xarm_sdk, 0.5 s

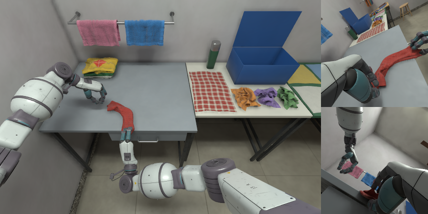R 577 179 789, 98 4 -21, 21 2 98, 28, tips 22 33 153, 30 83 154, 6 81 154. L 749 366 873, 0 1 -100, -42 91 1, 4, tips 21 -46 153, 30 -70 154, 6 -70 154. Base. Head 0 49. Camera 111 0 1543, 66 0 -75, 0 -100 0
right.set_servo_cartesian([577.0, 179.3, 789.3, 102.0, 0.6, 92.4])
right.set_gripper_position(200)
right.move_thumb(21.7, 33.3, 152.8)
right.move_index(30.1, 82.7, 154.3)
right.move_middle(5.7, 80.7, 154.4)
left.set_servo_cartesian([749.1, 365.7, 872.6, 179.4, 0.0, -155.2])
left.set_gripper_position(32)
left.move_thumb(21.0, -45.6, 153.2)
left.move_index(29.8, -70.4, 154.1)
left.move_middle(5.7, -70.4, 154.3)
base.move(0.0, 0.0, 0.0)
head.move(-0.1, 48.6)

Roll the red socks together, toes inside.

right.set_servo_cartesian([577.0, 179.3, 791.0, 102.0, 0.6, 92.4])
right.set_gripper_position(92)
right.move_thumb(21.8, 39.9, 153.3)
right.move_index(30.0, 75.1, 154.4)
right.move_middle(5.8, 71.2, 154.5)
left.move_thumb(21.8, -45.1, 153.2)
left.move_index(29.8, -70.5, 154.1)
left.move_middle(5.7, -70.5, 154.3)
base.move(-0.1, 0.1, 0.0)
